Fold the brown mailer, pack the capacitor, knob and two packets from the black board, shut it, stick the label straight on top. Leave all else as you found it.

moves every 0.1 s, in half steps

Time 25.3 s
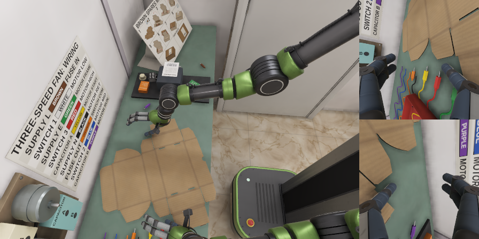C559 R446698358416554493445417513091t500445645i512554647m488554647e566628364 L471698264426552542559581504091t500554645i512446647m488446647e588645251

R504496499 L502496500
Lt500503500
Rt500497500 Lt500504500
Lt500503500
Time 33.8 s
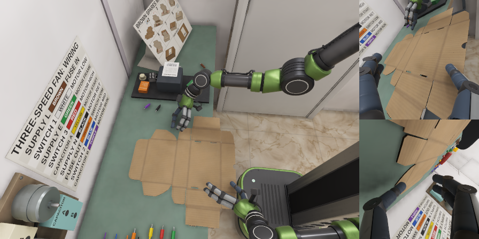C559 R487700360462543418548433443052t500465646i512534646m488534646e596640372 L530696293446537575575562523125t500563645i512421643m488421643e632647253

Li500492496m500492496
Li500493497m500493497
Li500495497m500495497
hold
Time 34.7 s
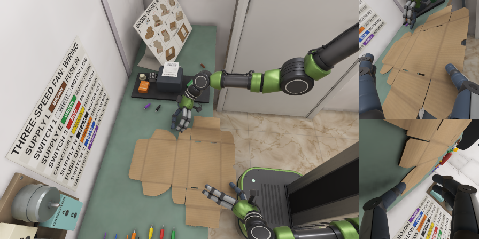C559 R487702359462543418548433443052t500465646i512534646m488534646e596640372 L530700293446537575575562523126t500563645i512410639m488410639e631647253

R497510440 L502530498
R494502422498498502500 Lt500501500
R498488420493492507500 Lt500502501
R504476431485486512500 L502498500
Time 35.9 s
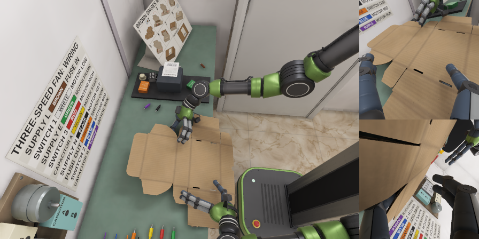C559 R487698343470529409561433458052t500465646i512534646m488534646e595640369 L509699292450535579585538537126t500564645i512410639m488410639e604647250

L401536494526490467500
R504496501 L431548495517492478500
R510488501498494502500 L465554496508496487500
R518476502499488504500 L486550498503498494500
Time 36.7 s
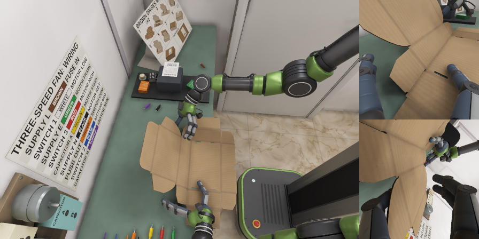C559 R493691343480527406567434467056t500461645i512534646m488534646e597640370 L495707291453530583588513545126t500566645i512410639m488410639e573635246

Lt500485503
Rt500506499 Lt500484503
Lt500483504
Rt500506500
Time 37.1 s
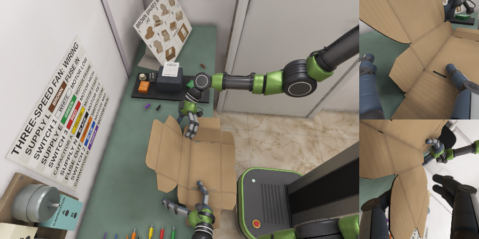C559 R494690343482526405569434469054t500463645i512534646m488534646e597640371 L495708291454531584589512544126t500564645i512410639m488410639e572635246

Rt500506500
hold
Lt500485502
Rt500505500 Lt500486502
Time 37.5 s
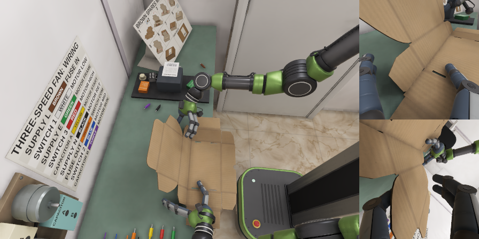C559 R494690344482526405569435469052t500465645i512534646m488534646e597640371 L496708291455531584589512544126t500563646i512410639m488410639e572635246

R510494497500500502500 Lt500487501
R533482492501502510500
R557474487504504516500 L494518503486502516500t500488500
R577474484505504522500 L493512507479512525500t500488501
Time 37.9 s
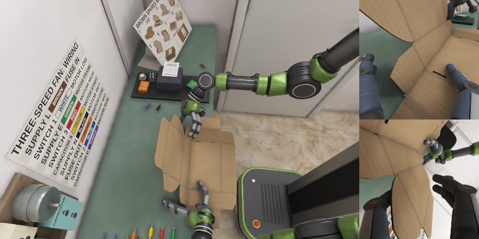C559 R498688343480526406571438468052t500465646i512534646m488534646e603643369 L495708292455531584589512543126t500563645i512410639m488410639e572635246

R573478487504504520500t500504499 L492508513474522532500
R549488490 L492504517470530538500t500489503
Rt500503499 L492504519469534540500t500490504
L492504519469536542500t500491505
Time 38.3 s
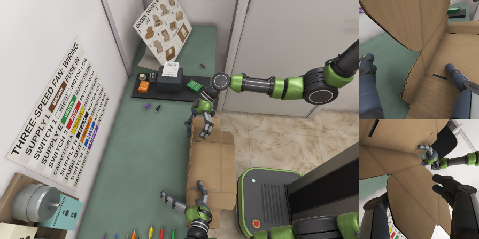C559 R507685341476527407576445465051t500466645i512534646m488534646e616646366 L495705294464534587592527528126t500561645i512410639m488410639e570634247

R500500498 L493506521471538544500t500493504
Rt500502500 L495508521473538546500t500496503
L494510519475532541500t500500501
Rt500502500 L496516513482520532500t500503498
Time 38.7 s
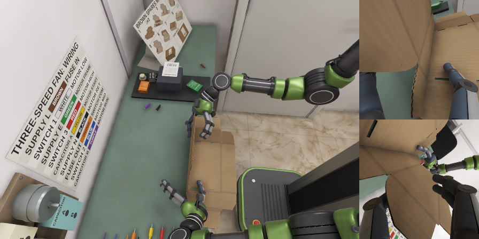C559 R508685341476526407576445465052t500465645i512534646m488534646e616646366 L496702298477538590590543505126t500559648i512410639m488410639e567632250

Rt500502500 L495520507487510526500t500507495
R498502498500500500500 Lt500507494
Lt500509494
Rt500501500 Lt500513494
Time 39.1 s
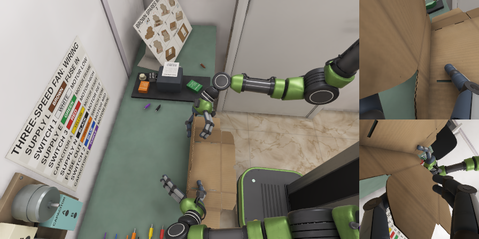C559 R508685342476526406576445465052t500465646i512534646m488534646e616646366 L495702299480539590588547499126t500561644i512410639m488410639e567633251

Lt500515496
L497524492t500518496i500511506m500511506
Lt500516497i500510505m500510505
Li500517509m500517509
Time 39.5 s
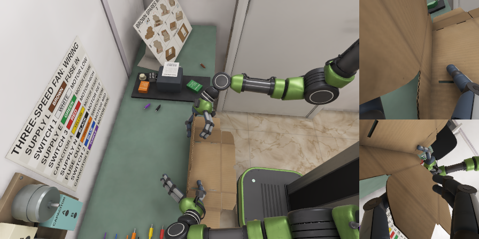C559 R508685341476526406576445465052t500465646i512534646m488534646e616646366 L495701300479539590588547500126t500565643i512417643m488417643e567633251

Lt500516496i500520508m500520508
Li500520507m500520507
Lt500517495i500521506m500521506
Rt500500499 Lt500519494i500521504m500521504
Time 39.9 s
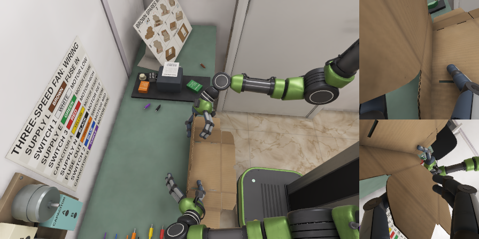C559 R508685341476526406576445465052t500465646i512534646m488534646e616646366 L494701299479539590588547500110t500565644i512438651m488438651e567632251

Lt500521493i500521503m500521503
Lt500522492i500521502m500521502
Rt500501500 Lt500523491i500521500m500521500
Lt500523491i500521499m500521499
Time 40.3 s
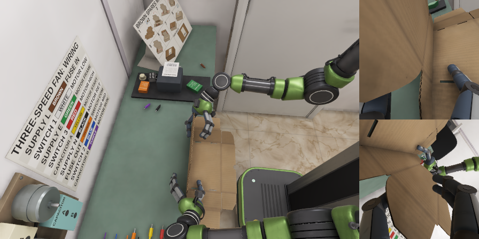C559 R508685341476526406576445465053t500464645i512534646m488534646e616646366 L494701299479539590588547501087t500567644i512463654m488463654e567632251

Li500521498m500521498
Li500520496m500520496
Lt500522490i500515496m500515496
Li500510496m500510496
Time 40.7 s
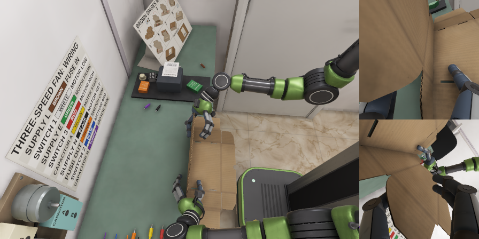C559 R508685341476526406576445465052t500465645i512534646m488534646e616646366 L494701299478539590588547501065t500568644i512486651m488486651e567632251

R496504515 Lt500521491i500507496m500507496
R492512549500500498500 Li500506496m500506496
R487530576507500489500 Li500506496m500506496
R484552581519502477500 Li500505496m500505496
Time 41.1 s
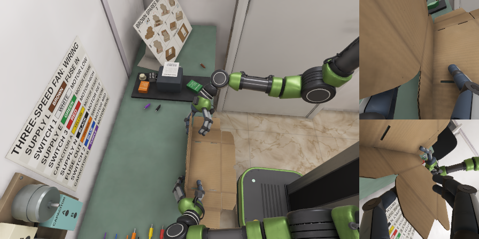C559 R507687347476527407575444465053t500464645i512534646m488534646e613646368 L494701299478538590588547501057t500568644i512494646m488494646e567632251

R494566565528506466500t500501500 Lt500522491
R517564536529510460500 Li500503498
R541548507525518459500t500500501 Li500505496
R564528476517528462500t500499500 L511532493492502515500t500521491i500507495
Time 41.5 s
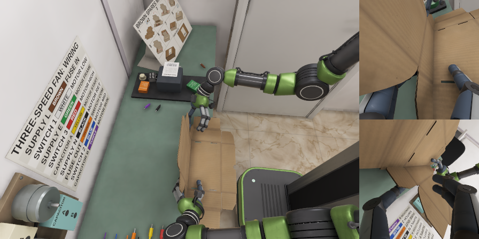C559 R508697356479544412561436454052t500465645i512534646m488534646e611645369 L494701299479539590588547501055t500569644i512496644m488497643e567632251

R568514449510534465500 Lt500520491i500508494
R557506426504538469500 Li500508495
R533504411502538471500t500501500 Lt500519492i500507497
R506504404501536476500 Lt500519492i500506499
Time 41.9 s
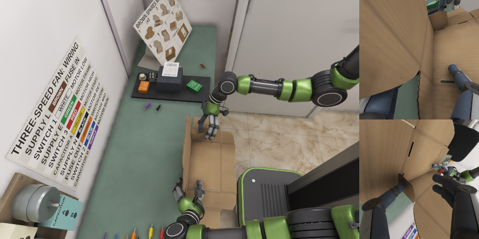C559 R517699346471552420538429441054t500463645i512534646m488534646e624647363 L494701299478539589588547501053t500568644i512499641m488497643e567632251

R478504408501532480500
R456504419500528482500
R444502436500524486500
R442500453499520488500t500501500
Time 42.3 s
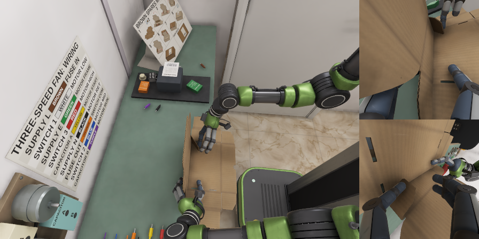C559 R513700333464556425520426435053t500464645i512534646m488534646e621647362 L494701299478539590588547501052t500568644i512500642m488497643e567632251

R454500469499514492500
R478500487t500501500
R511500509500496502500t500501500
R546500533501484510500
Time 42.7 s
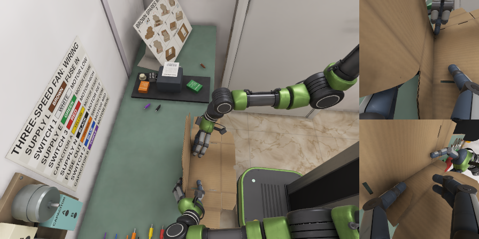C559 R508700331462557427514426435052t500465645i512534646m488534646e617646361 L494701299478539590588547501053t500568644i512499643m488497643e567632251

R566500560500474514500
R561496587498470518500
R559482598493480511500t500499500
R571460584487502494500
